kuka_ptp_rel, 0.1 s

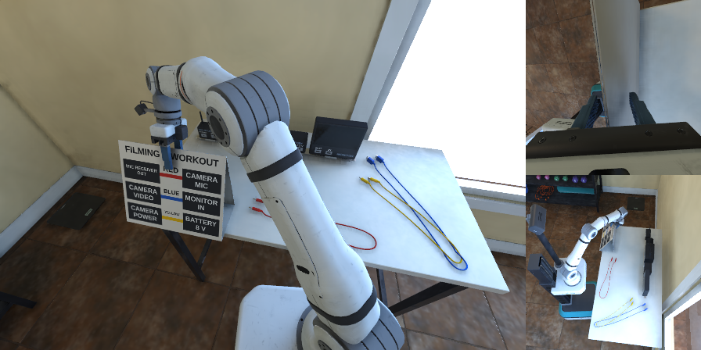R joints -43 40 69 16 84 -42, 457 451 1049, -35 5 -94, 93 -13 -35, 50. Torso joints 491. Base. Camera 2 155 1520, 66 4 -75, 6 -100 0

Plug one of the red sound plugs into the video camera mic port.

GRIP(66.3)
